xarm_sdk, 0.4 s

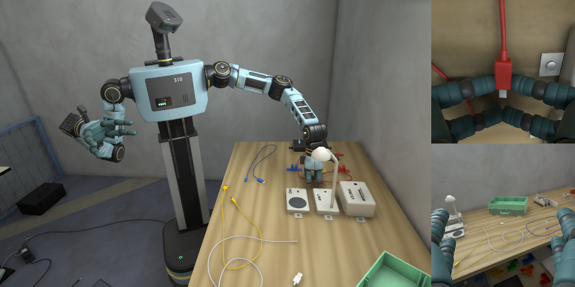R 461 -206 341, 73 68 -6, 67 -73 -11, 112, tips 19 -66 131, 19 66 131, -19 66 131, -19 -66 131. L 475 467 -4, 8 -4 -100, 88 -46 9, 9, tips 19 12 108, 19 -13 108, -19 -6 107, -19 5 107. Base. Camera 1203 -48 617, -89 17 -43, 24 96 -11
right.set_servo_cartesian([461.1, -206.4, 341.4, -118.3, -82.8, -18.8])
right.set_gripper_position(850)
right.move_thumb(18.6, -65.9, 131.2)
right.move_index(18.6, 65.7, 131.2)
right.move_middle(-18.6, 65.7, 131.2)
right.move_ring(-18.6, -65.7, 131.2)
left.set_servo_cartesian([474.7, 466.8, -3.9, 174.7, -0.2, 62.4])
left.set_gripper_position(68)
left.move_thumb(18.6, 12.3, 108.1)
left.move_index(18.6, -12.8, 107.6)
left.move_middle(-18.6, -6.0, 107.3)
left.move_ring(-18.6, 5.3, 107.4)
base.move(0.0, 0.0, 0.0)

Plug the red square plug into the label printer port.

right.set_servo_cartesian([461.4, -206.5, 341.2, -117.9, -82.8, -19.2])
left.set_servo_cartesian([452.3, 435.5, -5.2, 174.7, 0.1, 62.4])
left.set_gripper_position(0)
left.move_thumb(18.6, 7.6, 105.1)
left.move_index(18.6, -7.0, 104.5)
left.move_middle(-18.6, -0.9, 103.6)
left.move_ring(-18.6, 0.3, 103.6)
base.move(0.1, 0.1, 0.0)
